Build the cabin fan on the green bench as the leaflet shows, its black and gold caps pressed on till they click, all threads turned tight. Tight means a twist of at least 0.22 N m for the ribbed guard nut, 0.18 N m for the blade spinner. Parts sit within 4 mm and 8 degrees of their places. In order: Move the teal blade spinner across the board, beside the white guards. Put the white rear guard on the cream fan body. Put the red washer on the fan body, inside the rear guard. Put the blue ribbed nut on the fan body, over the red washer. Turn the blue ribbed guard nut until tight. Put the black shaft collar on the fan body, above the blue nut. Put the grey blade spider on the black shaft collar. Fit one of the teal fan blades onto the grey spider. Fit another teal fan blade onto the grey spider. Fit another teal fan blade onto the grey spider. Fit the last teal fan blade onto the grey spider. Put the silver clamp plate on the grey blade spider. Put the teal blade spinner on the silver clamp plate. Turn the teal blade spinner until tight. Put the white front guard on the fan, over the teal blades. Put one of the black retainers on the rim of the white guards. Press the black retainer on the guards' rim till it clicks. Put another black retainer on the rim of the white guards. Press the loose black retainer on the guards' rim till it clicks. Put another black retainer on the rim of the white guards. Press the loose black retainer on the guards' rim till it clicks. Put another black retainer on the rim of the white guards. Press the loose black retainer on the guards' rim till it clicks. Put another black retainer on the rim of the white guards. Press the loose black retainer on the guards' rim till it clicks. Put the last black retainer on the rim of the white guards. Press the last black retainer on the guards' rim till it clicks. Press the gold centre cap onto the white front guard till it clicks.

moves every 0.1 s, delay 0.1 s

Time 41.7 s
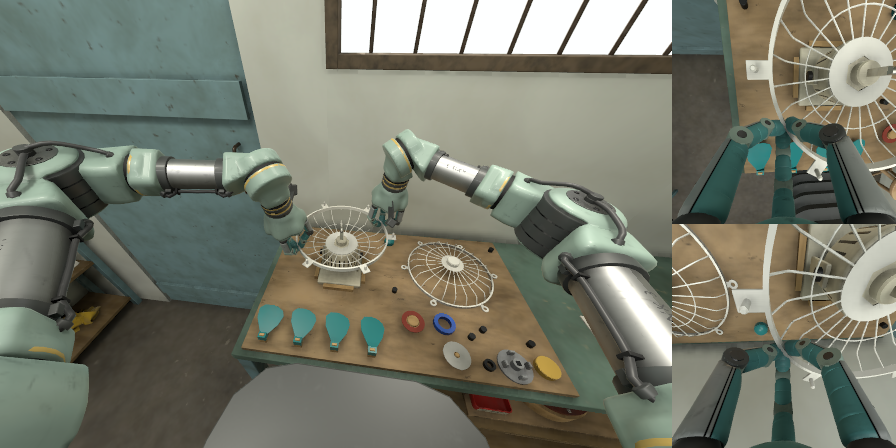C540 R530601378496597525420483557000t500493644i508503646m495501645e582550314 L472601352510597523591482538000t500509646i503496644m496496645e400536317

Rt502510494
Rt502510494
Rt502510494
Rt502510494
Rt502510494
Rt502510495
R500499498t502508496i478487483m512498494 L501499499t500487493i485510489m516510489
Rt501503498i492495495m505501498 Lt500495498i495504497m506504497
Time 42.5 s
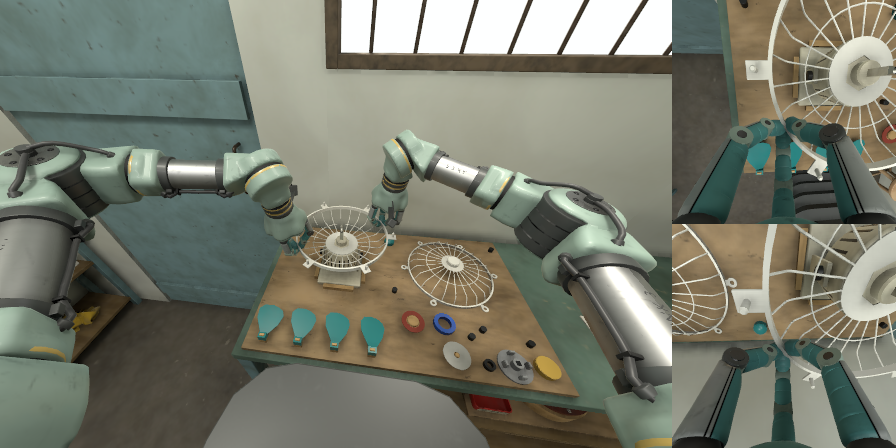C540 R530601378496597525419482556000t500492645i509503646m495500645e582550313 L472601352510597523590482539000t500510646i503496645m496496645e400536317

Rt500499500i500501500m500501500 L501499499501499500500t500501500i501500500m499500500
Rt500498499i502501500m498502500 Lt500502500i502499500m498499500
Rt500497500i502502500m497503500 L501499499500500500500t500503500i503499500m497499500
Rt500496500i503502500m497503500 Lt500504499i503499499m496499499
R501496498t500486501i510507500m486510501 L501496499500500500500t500512500i513494501m487494500
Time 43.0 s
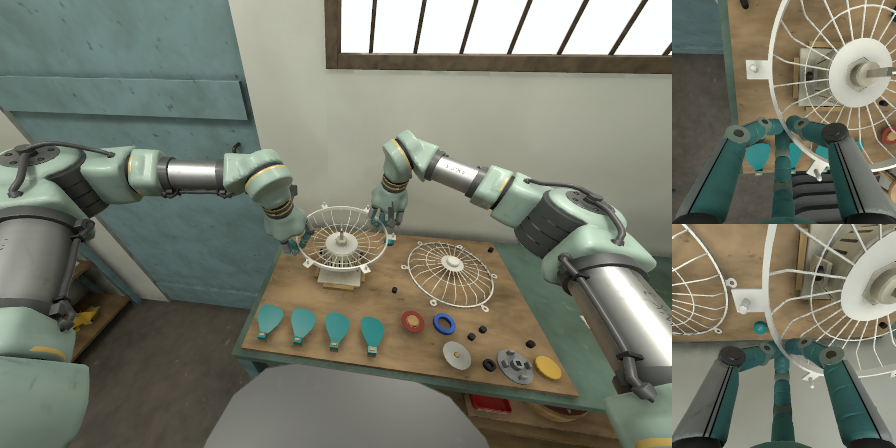C540 R530601378496597525419482556005t500489645i511505646m492502645e582550314 L472601352510597523590482539004t500512647i506494645m493494646e400536317

R501482498t500474501i517511500m476517500 L501484499t500516500i522490501m479490500
R502467497500500500500t500471500i522514500m473518500 L499470497500500500500i518491502m483491501
R504462488t500473500i524515500m475516500 L492459492497500501500i510495501m491496501
R507468476t500484500i518511500m483510501 L483457485494500502500
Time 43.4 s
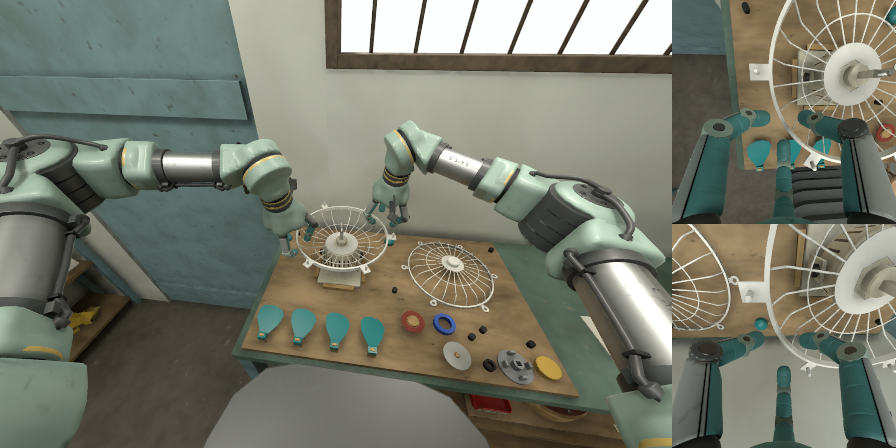C540 R530593377496597525419482556063t500458646i532518647m466520646e583545313 L472594352509597522590482539042t500528646i525485646m475485646e400532315

R513479459t500492501m491505501 L474456479491500504500
R517488446500499500500 L469457474489500505500
R520497437498492500500 L465457471488500505500
R521504434496483499500 L465460470488500505500
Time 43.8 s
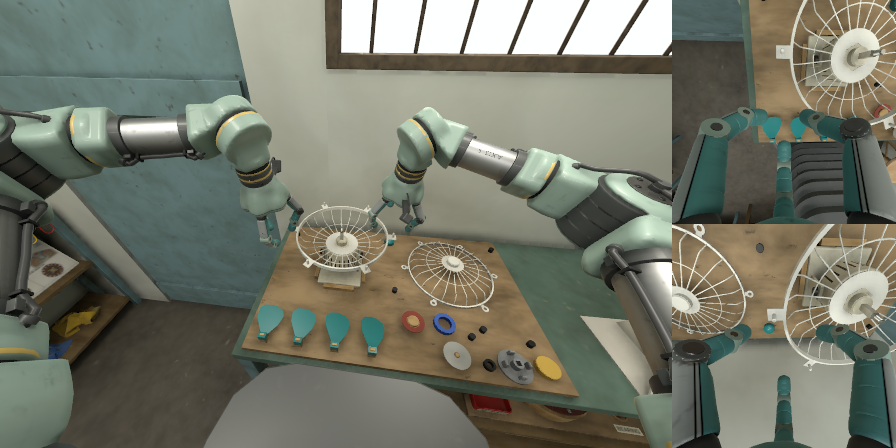C540 R535588362496597525418482554083t500450647i543525646m457525647e595543308 L462579344505599511591491541042t500529646i525485646m474486646e394523309

R521511434494473498500 L467469473490500505500
R520517435492466497500 L473479478492500504500
R519525438491462496500 L482488486
R518533443491459495500
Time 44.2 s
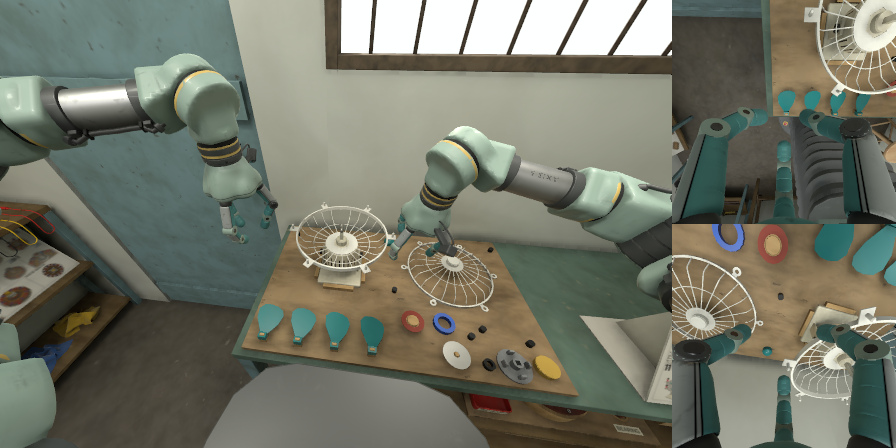C540 R542594340492598516403488523083t500450647i543525646m457525647e609545299 L452571336501600501591499541042t500529646i525485646m474486646e389518303

R516543450492458494500
R513551458493458494500 L500499498
R509558469494459494500
R505561479495462493500
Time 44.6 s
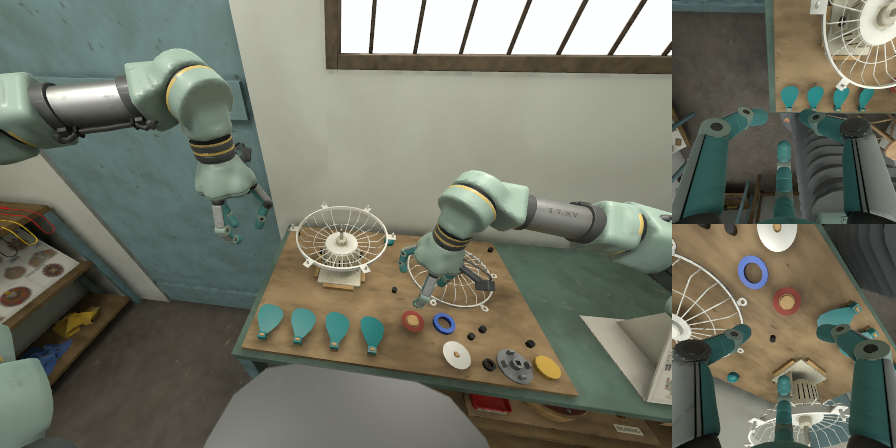C540 R547610325494600504403495475083t500450647i543525646m457525647e615551295 L451571335500600501591499541042t500529646i525485646m474486646e389518302

R502558488497469494500
R500550494498476495500
R500532497499485497500
hold
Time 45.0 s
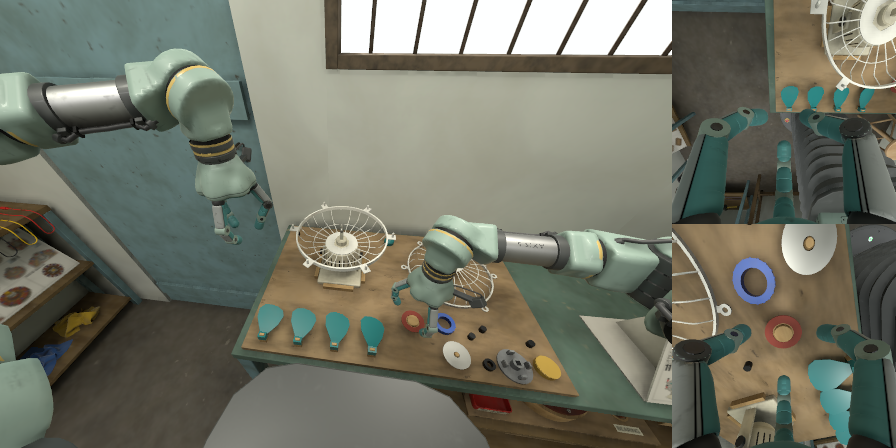C540 R548627322499600500415499448083t500450647i543525646m457525647e613558296 L451571335500600501591499541042t500529646i525485646m474486646e389518302

R501503499
hold
hold
R500499499
hold
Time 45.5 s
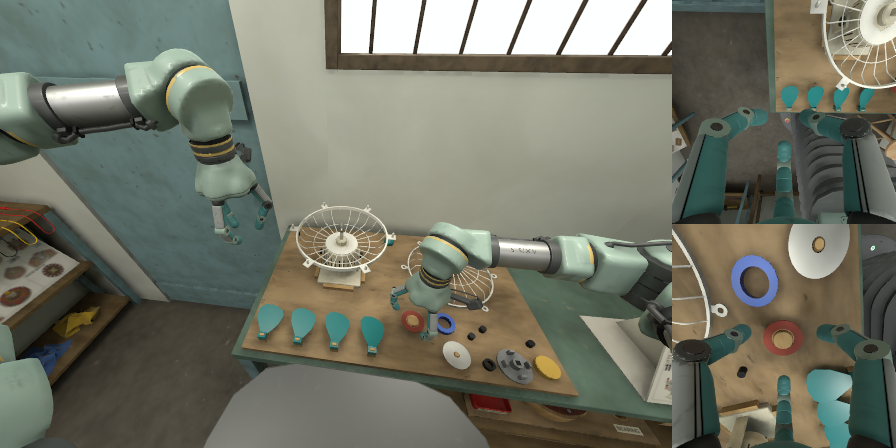C540 R548629322500600500417500444083t500450647i543525646m457525647e613559297 L451571335500600501591499541042t500529646i525485646m474486646e389518302

hold
R501500500 L502499499
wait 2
R501499499 L501499499
hold
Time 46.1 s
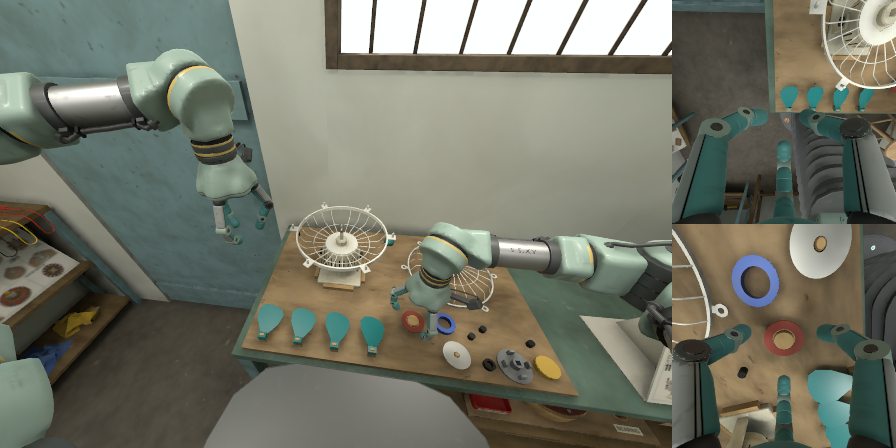C540 R548630322500600500417500445083t500450647i543525646m457525647e613560296 L452571335500600501591499541042t500529646i525485646m474486646e389518302

hold
R499507499t500503500i497498500m503498500
R499514499t500512500i490494500m510494500
R499518499t500512500i490494500m510494500
R500516499t500512500i490494500m510494500
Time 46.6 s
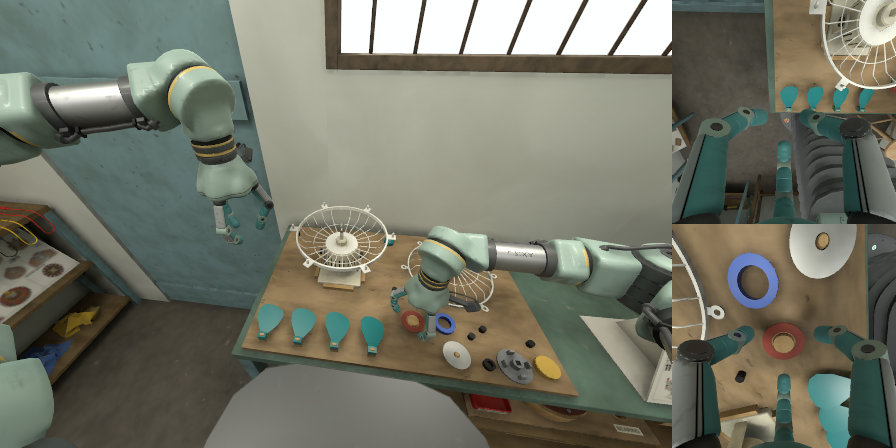C540 R548633322500600500417500445066t500459647i536521647m464521647e612562297 L452571336500600501591499541042t500529646i525485646m474486646e389518303

R500510499t500513500i490494500m511494500
Rt500513500i490494500m511494500
Rt500512500i490494500m511494500
Rt500502499i498499499m503498499
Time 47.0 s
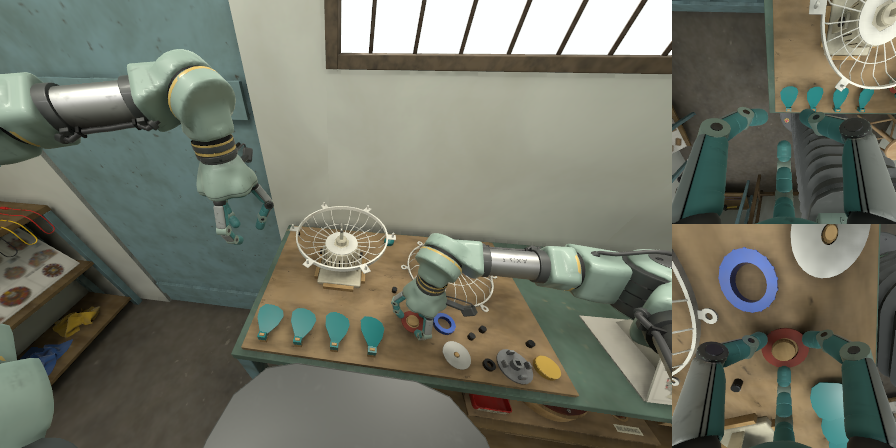C540 R548636322500600500417500445046t500471648i527515647m473516648e612564296 L452571335500600501591499541042t500529646i525485646m474486646e389518303

Rt500505497i494497497m507495496
Rt500509497i490495497m511493496
Ri489494497m511494497
Rt500509498i488494497m512493497
Rt500510496i486493495m513492495
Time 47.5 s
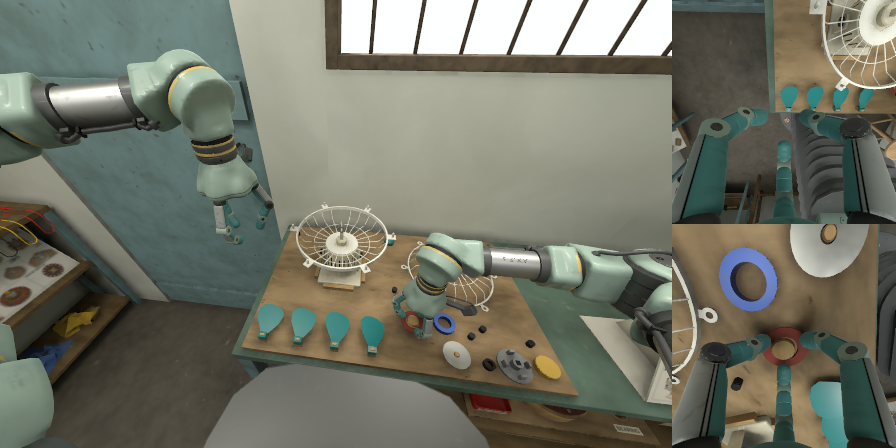C540 R548636323500600500417500445040t500474647i526514647m475514647e612564297 L452571336500600501591499541042t500529646i525485646m474486646e389518303

Rt500511496i485492494m514492494
Rt500512496i484492494m515491494
R500499499
R500486499
R500470499
R499451501
R496441502
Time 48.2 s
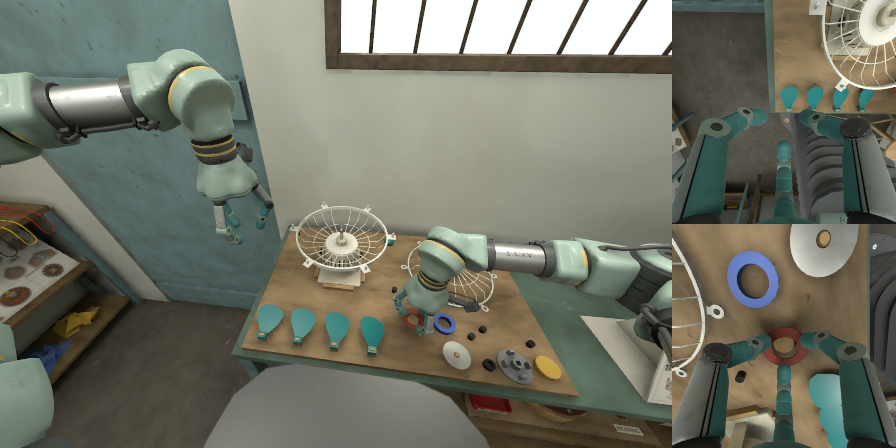C540 R548628323500600500417500445040t500475647i526515647m475514647e612559297 L452571335500600501591499541042t500529646i525485646m474486646e389518302

R491436506
R486437511
R480441518
R475445524
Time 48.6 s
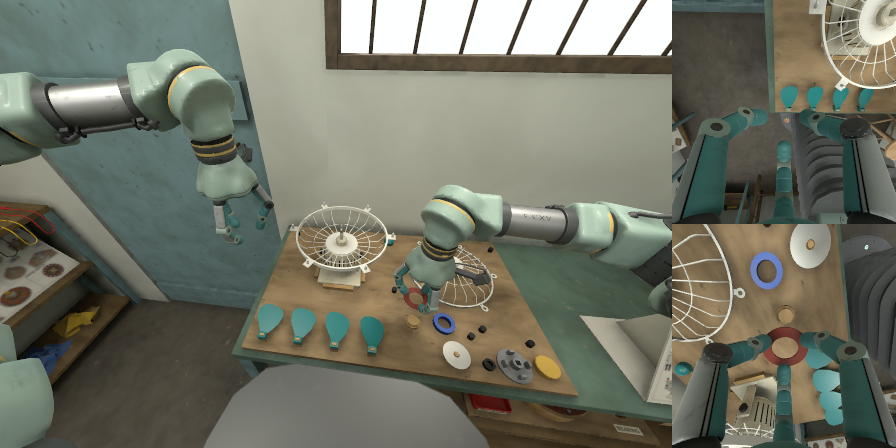C540 R544607326500600500417500445040t500475647i526515647m475514647e609546300 L452571336500600501591499541042t500529646i525485646m474486646e389518303

R469451529
R465456532
R461462535
R459466537
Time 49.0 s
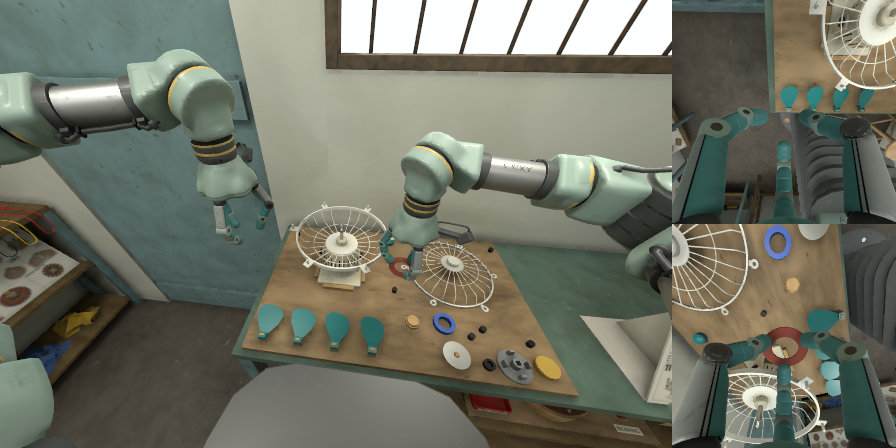C540 R532592337500600500417500444040t500475647i526515647m475514647e596535307 L452571335500600501591499541042t500529646i525485646m474486646e389518302

R457472540
R456476541
R455482542
R455488542
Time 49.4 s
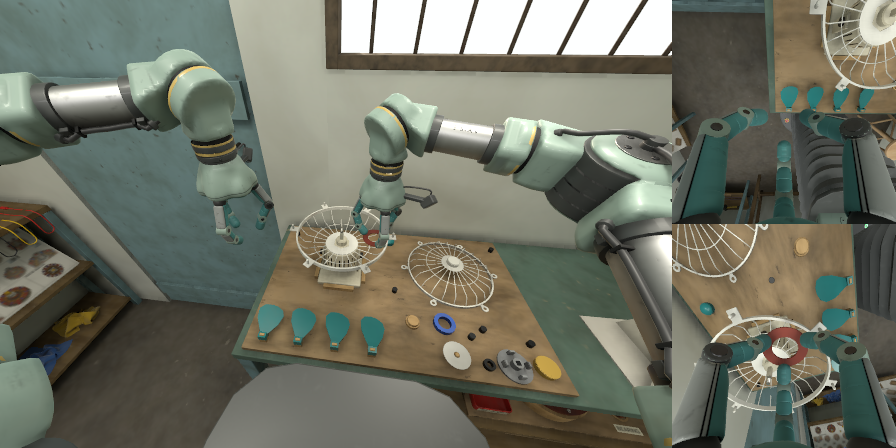C540 R517583351500600499417500444040t500475647i526515647m475514647e576529313 L452571335500600501591499541042t500529646i525485646m474486646e389518302

R457499540
R462509536
R473525525
R485537514
